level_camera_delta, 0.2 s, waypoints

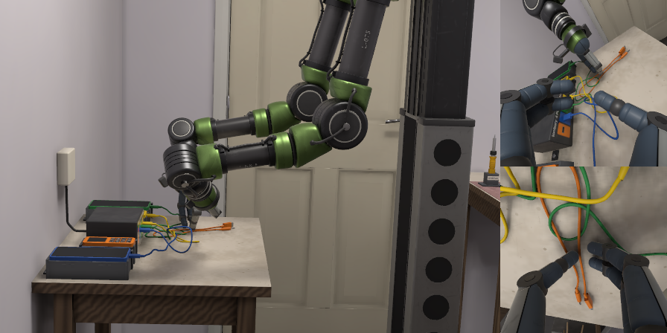R -141 504 1973, 1 100 -1, -40 2 91, 12, tips 0 -15 145, 12 13 146, -12 14 146. L -121 392 1788, -18 28 94, 76 65 -4, 24, tips 0 21 129, 12 -20 131, -12 -20 131. Base. Camera 1347, 1 17 98, 100 -3 0

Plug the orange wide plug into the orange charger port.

R509506504500500500501t500500500i500500500m500500500 L501500500500500500501t500501500i500499500m500500500
